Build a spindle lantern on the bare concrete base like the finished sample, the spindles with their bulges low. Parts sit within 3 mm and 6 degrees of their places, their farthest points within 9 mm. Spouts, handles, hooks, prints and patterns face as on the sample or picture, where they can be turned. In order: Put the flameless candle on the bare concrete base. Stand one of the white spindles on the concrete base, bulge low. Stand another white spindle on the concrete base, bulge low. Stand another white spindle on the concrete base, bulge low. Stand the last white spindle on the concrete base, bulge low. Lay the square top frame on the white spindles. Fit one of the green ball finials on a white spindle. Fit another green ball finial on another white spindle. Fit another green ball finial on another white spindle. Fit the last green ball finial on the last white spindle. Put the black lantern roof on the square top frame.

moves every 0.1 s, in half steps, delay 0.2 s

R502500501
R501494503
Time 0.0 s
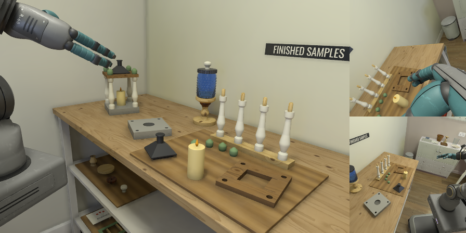C517 R462502364533528590581540457081t513490603i518589604m503590605e372473391

R501480503e500482500
R503462503e500464500
R504450501e500448500
R504452501e501446498
R502464501e500460500
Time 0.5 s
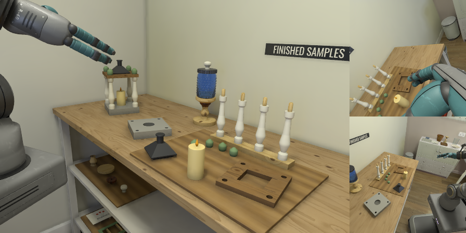C517 R462499364533528590581540457081t513490603i518589604m503590605e371469391

hold
hold
hold
hold
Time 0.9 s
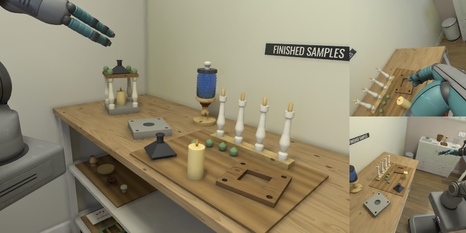C517 R462494364533528590581540457081t513490603i518589604m503590605e372464391

hold
R510500502498500499500
R529500502495502496500
R556502504488506491500
R585504506481510487500e526488488
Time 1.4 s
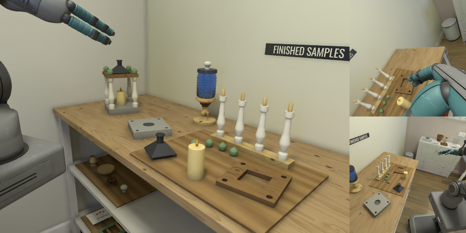C517 R463494364534529590581540457081t513490603i518589604m503590605e372464391

R613506512474514484500e535484485
R638512519471516481500e547480483
R654520529466520481500e556480480
R662532540464524482500e563482480
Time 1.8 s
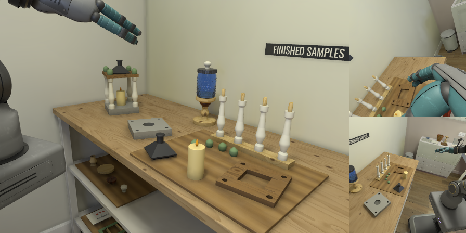C517 R478495365541536584581528449081t513490603i518589604m503590605e377461389

R662548553462528486500e569484481
R650566566462532493500e575486483
R630584580461534501500e578488486
R601602590461536513500e578492490
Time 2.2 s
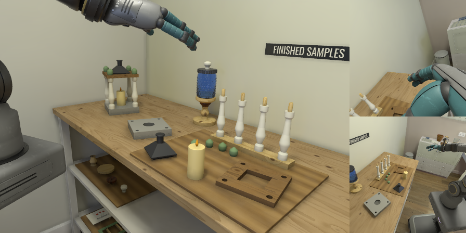C517 R503501372554547570575510435081t513490603i518589604m503590605e387459385

R567618597461534524500
R532626599462532533500
R500628598462526539500
R471626591464522544500
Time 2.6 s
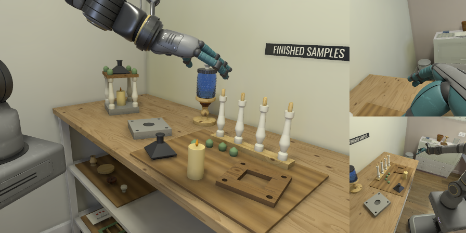C517 R516518385560563549562501422081t513490603i518589604m503590605e399457384

R451614582468516548500
R440596570471512543500
R441574555477508539500
R453554540483506530500
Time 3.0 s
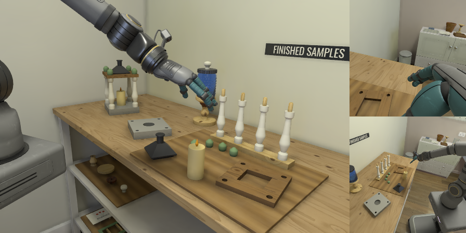C517 R510537397547583530554500416081t513490603i518589604m503590605e408458385

R470532523
R485516512494502511500
hold
hold
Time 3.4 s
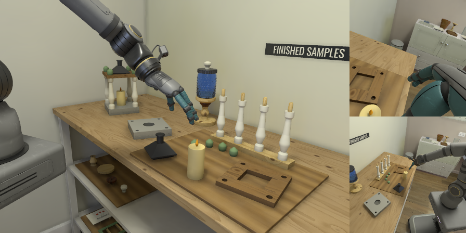C517 R504544402537590522551500414081t513490603i518589604m503590605e411459386

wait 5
R501498503
hold
hold
hold
R506514502t500502501i500498501m500498500
R511530504499502502500t500507501i500493501m500492500
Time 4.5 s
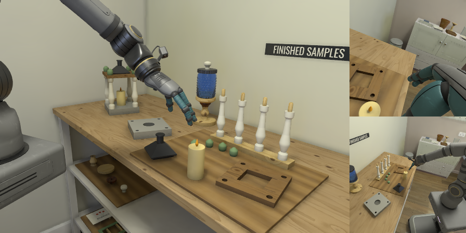C517 R503544402536591522551500414081t513490603i518589604m503590605e412459386

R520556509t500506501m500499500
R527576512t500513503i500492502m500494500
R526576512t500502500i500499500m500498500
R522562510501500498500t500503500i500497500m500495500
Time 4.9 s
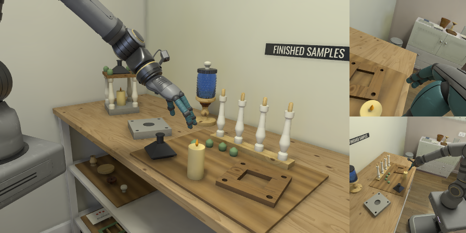C517 R505549403536591521551500414076t513496604i518582605m503586605e418461387

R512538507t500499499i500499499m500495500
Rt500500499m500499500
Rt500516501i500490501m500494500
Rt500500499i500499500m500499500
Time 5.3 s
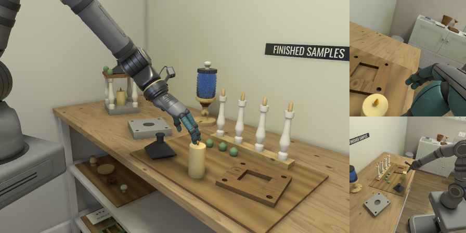C517 R508558404536591521551500414068t513499605i518579606m503580605e425464388

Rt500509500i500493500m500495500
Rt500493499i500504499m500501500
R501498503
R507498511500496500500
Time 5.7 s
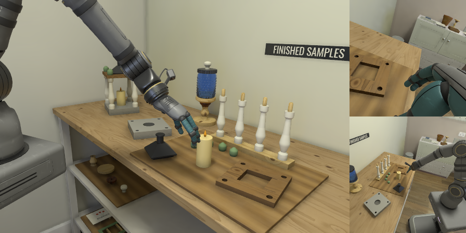C517 R508558404536591521551500414057t513506605i518574606m504577605e426464388

R514496526500490500500
R528496551500482500500i500501500
R541496573500474500500
R543498573500474500500
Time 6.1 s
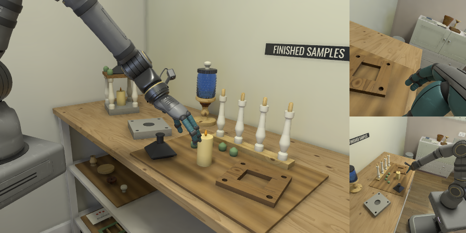C517 R509558406536591522553500415065t513500605i518578605m504578605e427464389

R537502562500478500500
R525502541500486500500
R513502524
hold
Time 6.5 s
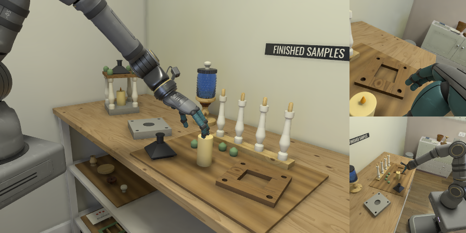C517 R515558417532591527563500422066t513500605i518578605m504578605e431467390

R501500503501498498500
hold
hold
hold
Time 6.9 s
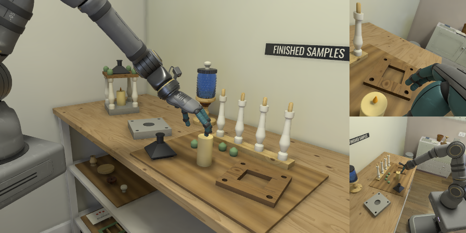C517 R516558419532591527565500424066t513500605i518578605m504578605e432467391

R504500508
R506500513
R508500518
R508498518
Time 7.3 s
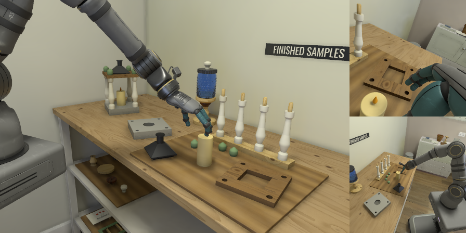C517 R516558419532590528565500424066t513500605i518578605m504578605e432467391

R505498515
hold
hold
hold
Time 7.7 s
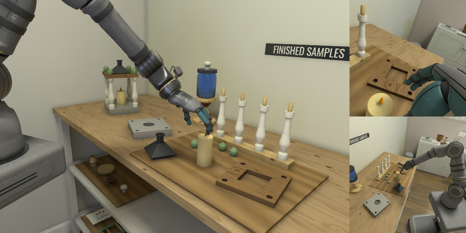C517 R517558422532590528565500424066t513500605i518578605m504578605e433468392

hold
R505508504
R511520506
R517536513499502502500
R524550517
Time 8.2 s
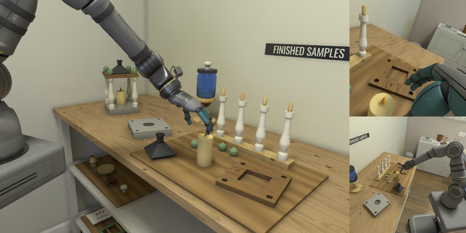C517 R518559422532590528565500424066t513500605i518578605m504578605e434469392

R526556522
R524554522
R520542516
R513528511
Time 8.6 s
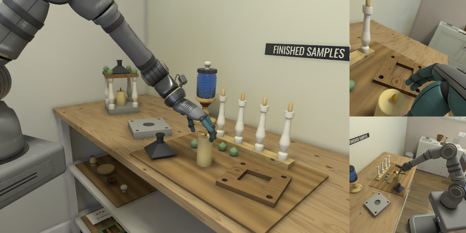C517 R521567425532591527565500424066t513500605i518578605m504578605e440474395

R508516507
hold
hold
hold
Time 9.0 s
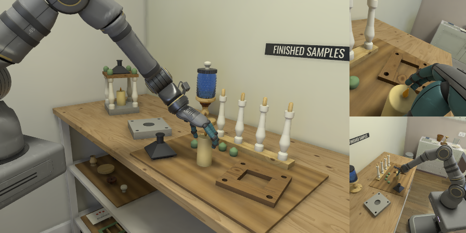C517 R523571427532591527564500424066t513500605i518578605m504578605e443477396

hold
Rt500513500i500487500m500487500
Rt500514500i500484500m500485500
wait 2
Rt500504500i500495500
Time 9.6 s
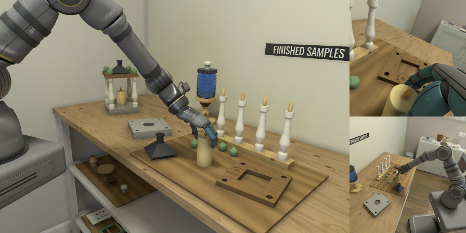C517 R523571427532591527564500424044t513511605i518566606m504567606e443477396

Rt500506499i500493499m500497499
Rt499506499i500490499m500495499
Ri499489498m500494499
Rt499507499i499489498m500494499
hold
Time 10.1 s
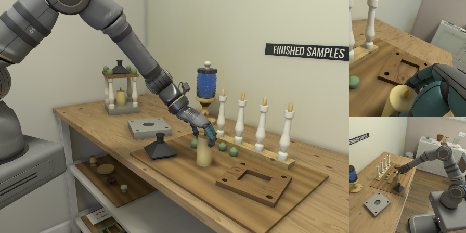C517 R523571427532591527564500424040t512510605i518562606m503563605e443477396

hold
R500492500
R500482500
R500466500
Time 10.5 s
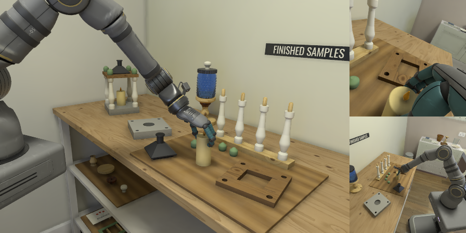C517 R523571427532591527564500424040t511508604i518560605m503561605e443477396

R500452500
R500446500
R500452500
R499468502
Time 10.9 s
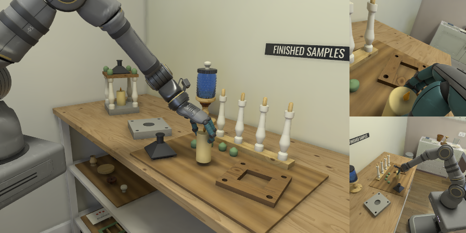C517 R523566427532591527564500424040t511508604i517560605m503561605e441474395

R499482502
hold
hold
hold
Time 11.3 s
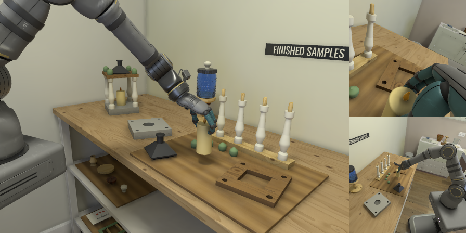C517 R523561427532591527565500424040t511508604i517560605m503561605e439473394

R493492512500496500500
R485484529500490500500
R468474559500480500500
R454468585500470500500e475482504
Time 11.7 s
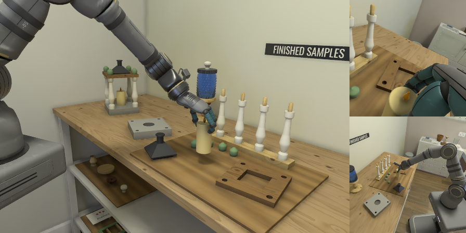C517 R522560428531591528566500425040t511508604i517560605m503561605e438472394

R440468610500464500500e476484508
R433470625502460501500
R430476632502460501500
R430482634502460501500
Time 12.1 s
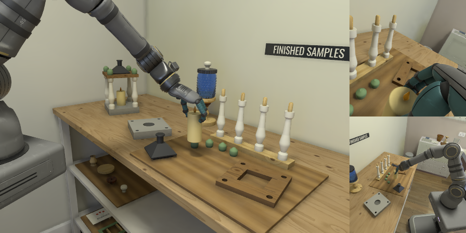C517 R514555443526591533577500437040t511508604i517560605m503561605e435470395

R429488636499462502500
R427494635499462502500
R423502634499464502500
R420510630501466503500
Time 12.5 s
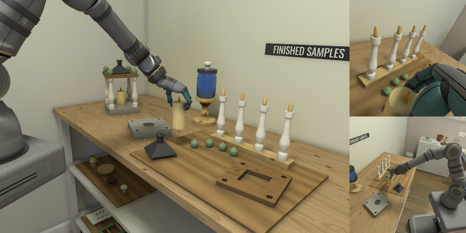C517 R502553463519591537589501454040t511508604i517560605m503561605e433470400

R416516629502468501500
R415522627502470501500
R415530620500472500500
R421534610499474502500
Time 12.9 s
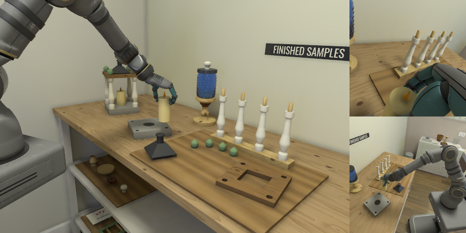C517 R489555483511591540595501470040t511508604i517560605m503561605e434473407

R436532587499480502500
R454526562499486502500
R472516535500492500500
hold
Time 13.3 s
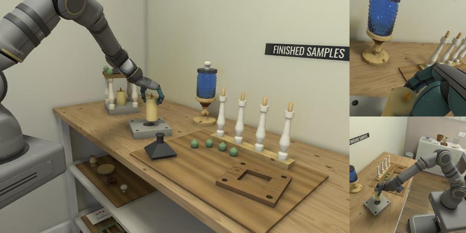C517 R478560498506591540598502482040t511508604i517560605m503561605e434479415

hold
hold
hold
R501510498
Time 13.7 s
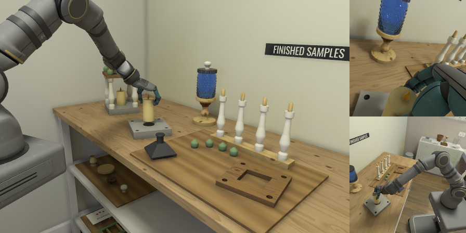C517 R476561500505591541599502483040t511508604i517560605m503561605e434480416

R501518498
R501526498499500502500
R500526500
R503526499
R503526499
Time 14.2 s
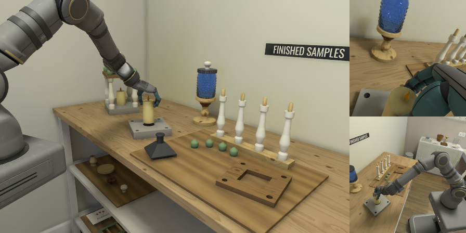C517 R476564500505591540599502483040t511508604i517560605m503561605e435481417

R503526499
R500524500
hold
hold
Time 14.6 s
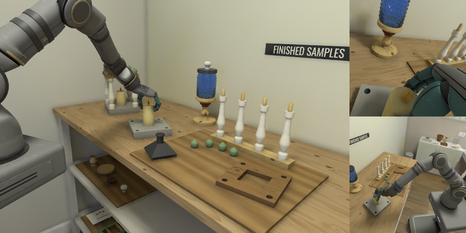C517 R477568500505591540599502483040t511508604i517560605m503561605e436483419

hold
hold
Rt502507500i500502500m500502500
Rt501502500i500501500m500501500
Rt500499500
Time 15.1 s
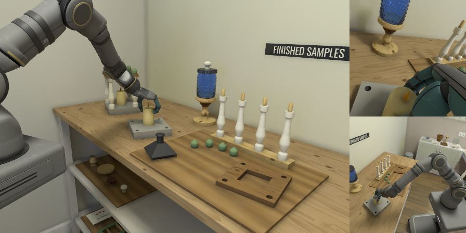C517 R476570500505591540599502483040t511508604i517560605m503561605e436483419

R501498498t499498500i500499500
R500490496t499497500i500501500m500501500
R500478489t500497500m500502500
R499456480t500494500i500507500m500507500
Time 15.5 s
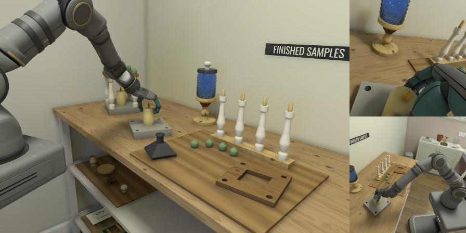C517 R476570500505591540599502483043t511507604i518562605m503562605e436483419

R497442473t501491500i500514500m500514500
R494442475i500515500m500514500
R495452479t502497500
Rt501501500
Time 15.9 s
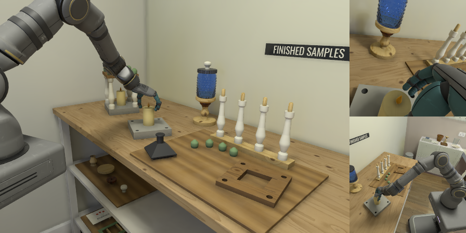C517 R476564497505591541599502483059t511500604i518571606m503572605e434478415

R500484494t501502500i500501500
hold
hold
hold
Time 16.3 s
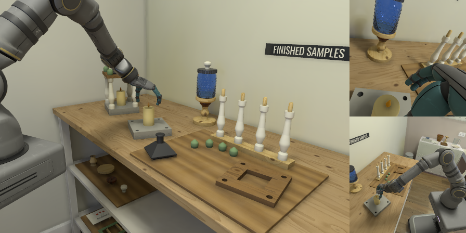C517 R476559495505591540599502483067t512499604i518579605m503578605e433476413

R500500500
hold
Rt500499500i499502500m500495499
Rt500496500i498505500m500478493
Rt500492500i496508499m501465478
Rt500491499i496508498m502465466
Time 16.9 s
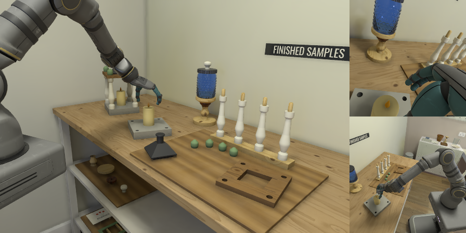C517 R476559495505591540599502483066t512499604i517580605m503576605e433476413

Rm502478465
hold
hold
Rm500500496
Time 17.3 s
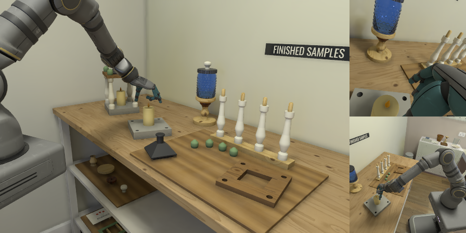C517 R476559495505591540599502483060t512490603i513588604m505537569e433476413

hold
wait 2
R495488507502498501500t501502501i500492502
R486474516503496499500t501508501i500486502
R469450531503490499500t500511501i500483501
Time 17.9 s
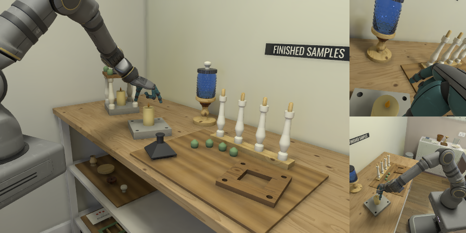C517 R475559495504591540599503484060t512490603i513588604m505537562e432476413

R455428547503488499500t500512501i500487500
R443414558501484498500i500489500
R441412561501484498500t500506499i500495500
R448428555501486498500t500503498i500496500
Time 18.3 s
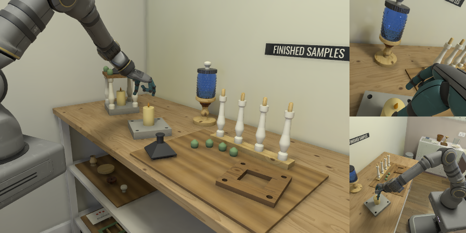C517 R470550501503591542599502489038t513503606i513570605m505537562e430473412

R461448541500490500500t500507499
R478470526t500501500i500496500
R489486513500496500500t500515499i501483497m500500498
Rt500503500i499500500m500499500
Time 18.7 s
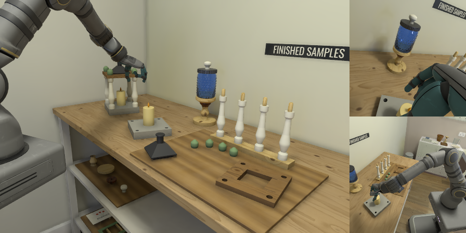C517 R463540508501591542600501495031t513508605i513565605m505537562e427473413

Rt500504500i500504500m500500501
hold
hold
B500499499
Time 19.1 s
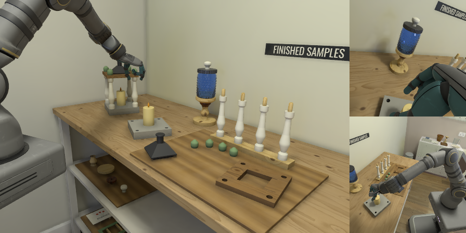C517 R462540509501591542600501496025t513513605i513564605m505537562e427473414

B501494492
B502485477
B503474460
B503464446
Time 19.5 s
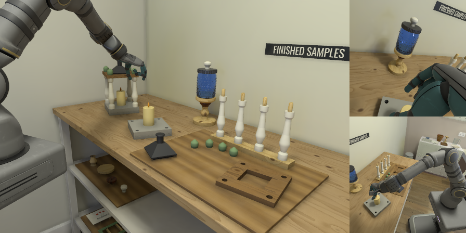C517 R467539506502591542600501494026t513513605i513565605m505537563e431473412

B503456436
B503452429
B503451427
B503453429
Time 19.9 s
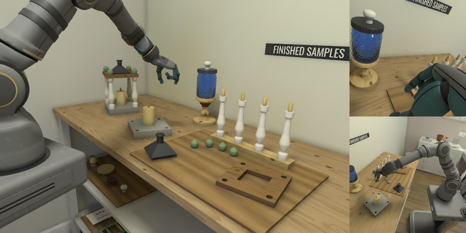C517 R506540484509591541597501476026t513513605i513565605m505537563e453473398

R498498499 B503457435
B503464446
B503473460
B502485477
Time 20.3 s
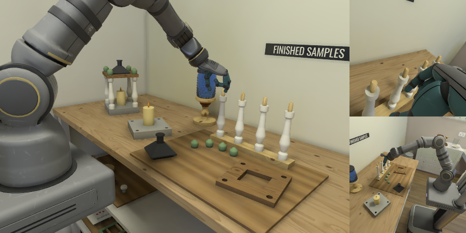C517 R542540454516591539591501459026t513513605i513566605m505537563e474473379

hold
hold
hold
hold
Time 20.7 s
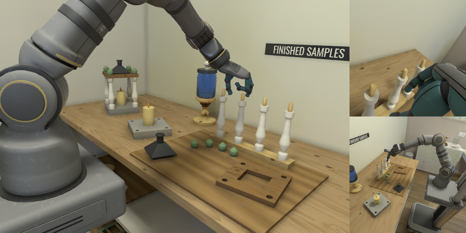C517 R549540447518591538589501455026t513513605i513566605m505537563e478473374

hold
R493494508500498500500
R484490520500496500500
R471482545501492498500
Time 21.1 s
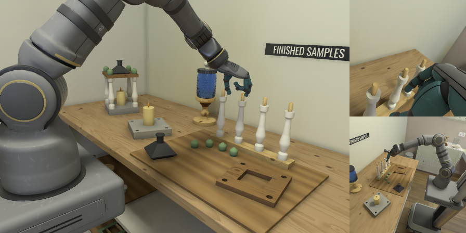C517 R549539447518591538589501455026t513513605i513566605m505537563e478473375

R461482565501488498500
R461492582501484498500
R468506586500484500500
R482518572500486500500
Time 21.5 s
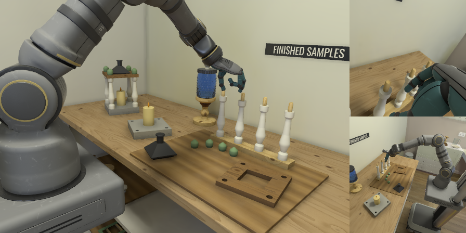C517 R544537455517591539592500460026t513513605i513566605m505537563e477473378

R493522553500488500500
R500516530
hold
hold
